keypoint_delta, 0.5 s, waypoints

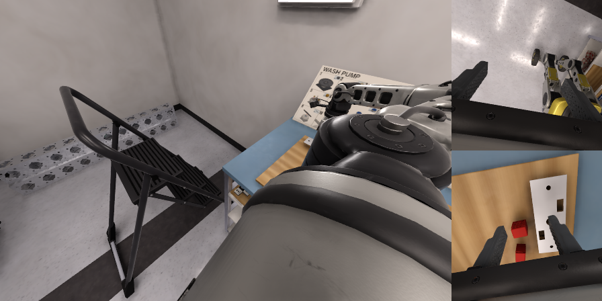R 398 422 486, -1 100 -1, 68 1 73, 63. L -423 114 -207, 0 100 0, 63 0 77, 110. Base. Head -51 45. Camera 501, 0 70 71, 100 0 0

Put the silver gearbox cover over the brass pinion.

R538515516498500504505499497 L500500500500500500500499500 B500500500
